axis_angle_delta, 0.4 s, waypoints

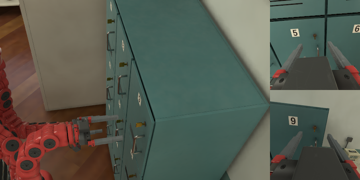R 633 -372 1512, 100 -1 1, -1 -100 1, 80. L 607 -52 1091, 100 -1 0, -1 -100 3, 80. Camera 498 -947 2375, 20 64 -74, 97 -22 8

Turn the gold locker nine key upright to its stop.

right position: -2.9 0.2 -0.2; rotation: -0.25 0.61 0.75 0.8
left position: 0.1 0.0 0.0; rotation: -0.44 0.90 0.08 0.1
